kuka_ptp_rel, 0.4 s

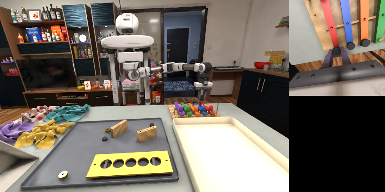R joints -101 94 86 92 86 94 24, 553 451 68, 0 0 -100, -25 -97 0, 24. Torso joints 555. Base. Camera 1324 -146 411, -92 21 -33, 23 97 -4

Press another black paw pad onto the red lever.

PTP_REL {A1 0.04, A2 -0.35, A3 0.40, A4 0.22, A5 0.35, A6 -0.40, A7 -0.21}
GRIP(0.2)
